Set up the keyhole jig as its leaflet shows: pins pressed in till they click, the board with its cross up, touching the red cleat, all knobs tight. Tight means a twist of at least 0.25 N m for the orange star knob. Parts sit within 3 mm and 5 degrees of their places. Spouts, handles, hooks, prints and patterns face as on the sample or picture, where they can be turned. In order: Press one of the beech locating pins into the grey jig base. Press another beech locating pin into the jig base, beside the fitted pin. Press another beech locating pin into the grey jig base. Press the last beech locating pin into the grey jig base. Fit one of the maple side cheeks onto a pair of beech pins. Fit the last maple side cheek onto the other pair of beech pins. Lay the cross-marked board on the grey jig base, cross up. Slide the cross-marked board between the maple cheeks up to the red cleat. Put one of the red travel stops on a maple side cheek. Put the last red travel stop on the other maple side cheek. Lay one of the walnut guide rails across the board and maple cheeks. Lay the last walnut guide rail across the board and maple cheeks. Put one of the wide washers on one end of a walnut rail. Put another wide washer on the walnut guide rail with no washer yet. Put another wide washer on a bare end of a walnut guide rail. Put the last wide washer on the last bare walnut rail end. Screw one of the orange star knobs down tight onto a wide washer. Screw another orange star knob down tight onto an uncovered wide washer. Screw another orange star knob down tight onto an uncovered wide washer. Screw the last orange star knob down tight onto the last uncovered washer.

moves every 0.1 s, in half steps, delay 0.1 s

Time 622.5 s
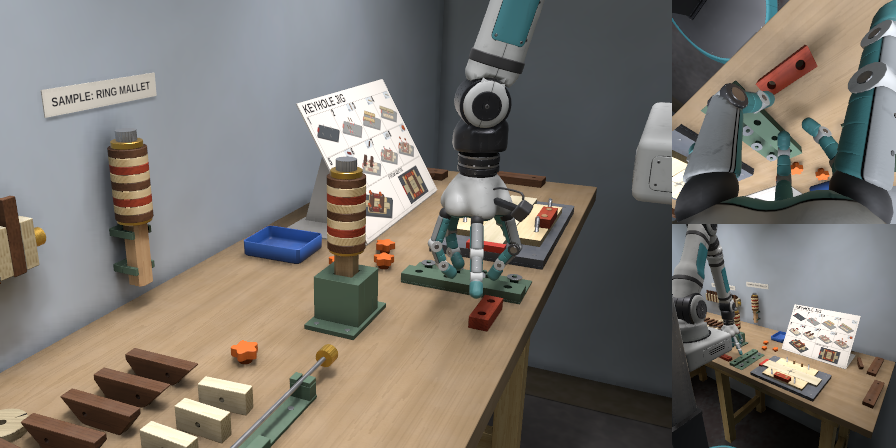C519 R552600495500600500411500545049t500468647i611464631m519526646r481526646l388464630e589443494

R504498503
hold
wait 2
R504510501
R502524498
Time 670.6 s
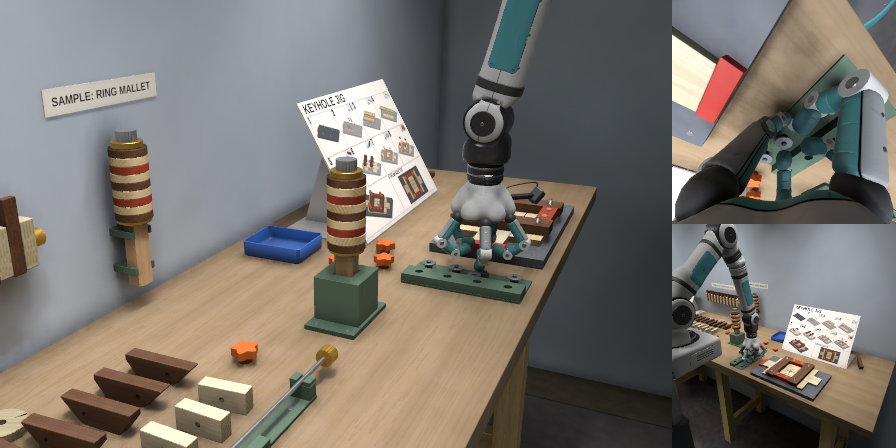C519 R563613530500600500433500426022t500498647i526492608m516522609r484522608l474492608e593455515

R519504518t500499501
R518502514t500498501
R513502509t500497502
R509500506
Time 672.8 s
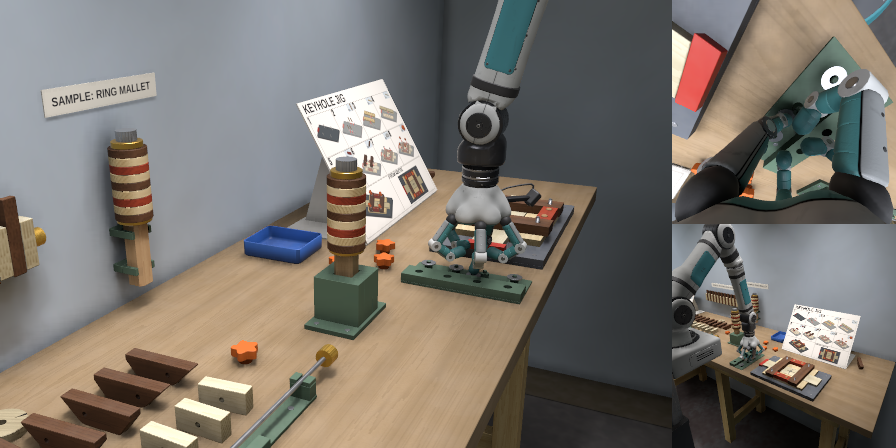C519 R560613525500600500433500425024t500504644i526492608m516522609r484522608l474492608e592454512

R510502520t500493504
R512504521
R512506521t500492505
R512508519t500491505
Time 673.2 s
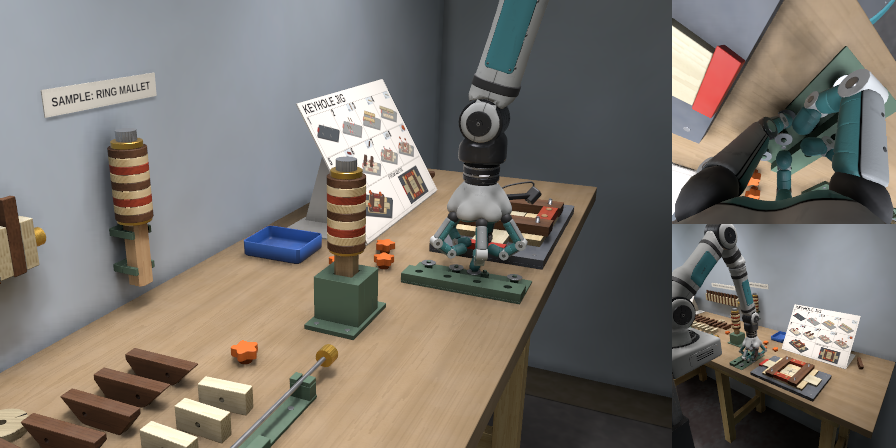C519 R561613529500600500433500425024t500505644i526492608m516522609r484522608l474492608e592455514

R513508517t500489506
R515506515t500488506
R520506514500500500500t500488507
R522506511t500488507
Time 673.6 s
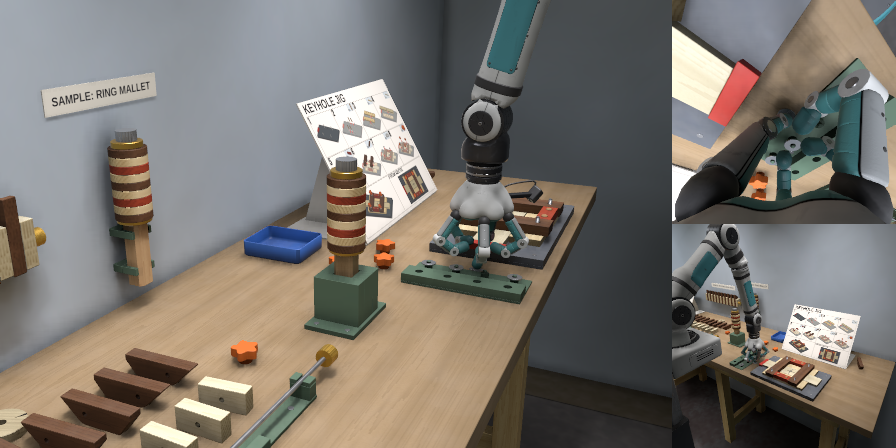C519 R563613533500600500433500425022t500501646i526492608m516522609r484522608l474492608e594455517

R519504508t500490505
R515506505t500489505
Rt500493503
Rt500489505
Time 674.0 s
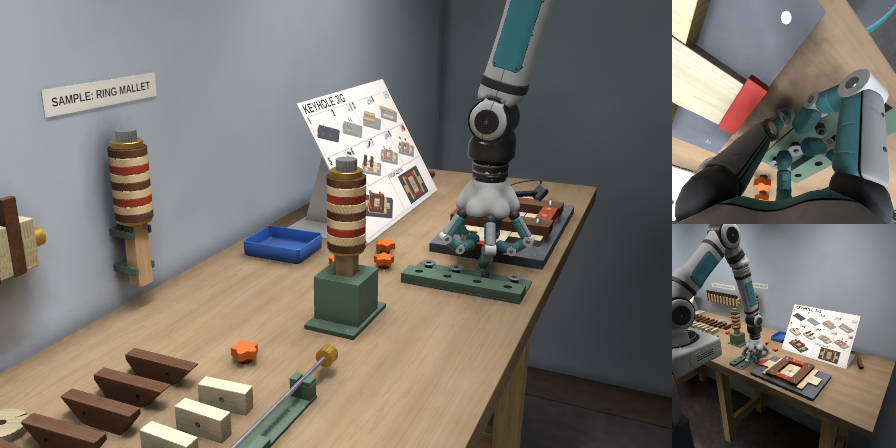C519 R565613534500600500433500425022t500502646i526492608m516522609r484522608l474492608e595454518

Rt500489505
Rt500488505
R508504500t500488506
R511504498t500488506
R515504497
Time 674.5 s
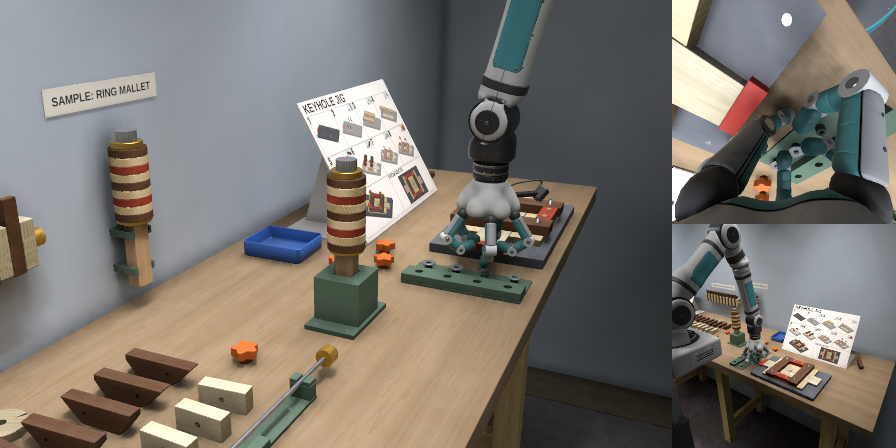C519 R566613534500600500433500425021t500500646i526492608m516522609r484522608l474492608e595454518

R522506492
R527506489
R531506486
R533506486
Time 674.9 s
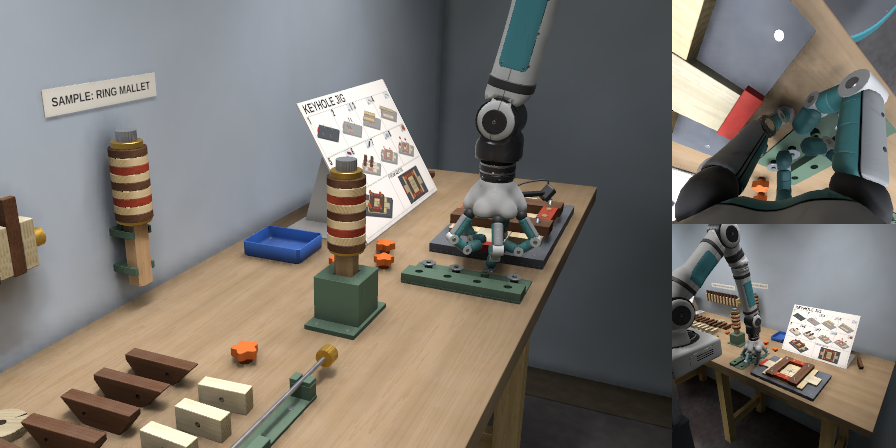C519 R569613533500600500433500425022t500499647i526492608m516522609r484522608l474492608e596453517

R535506487
R535506487t500491504
R536506485
R536506485t500492504
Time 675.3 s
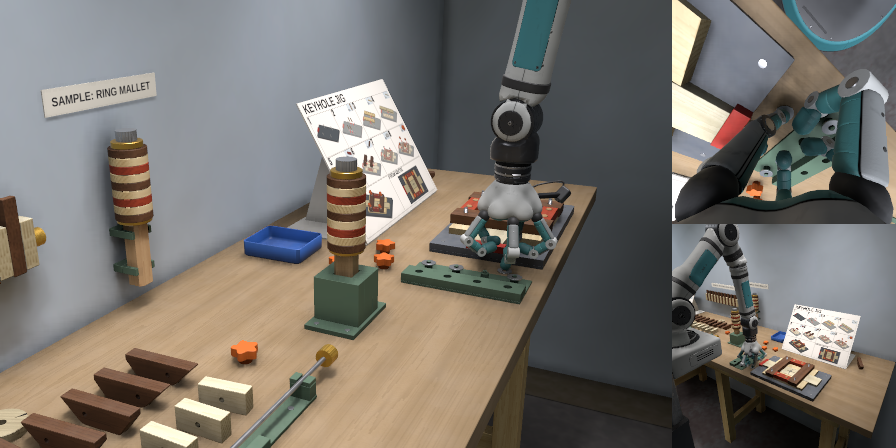C519 R575613530499600501433500425022t500498647i526492608m516522609r484522608l474492608e598452517

R535506487
R535506487t500493504
R536506485
R536506485
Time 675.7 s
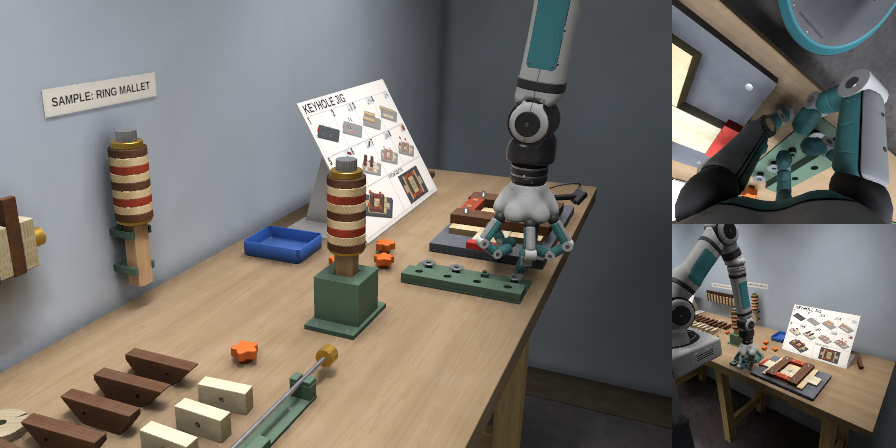C519 R582613528500600501433500425021t500499647i526492608m516522609r484522608l474492608e599450517

R535506487t500492504
R531506488
R524502491
R516494493t500491504
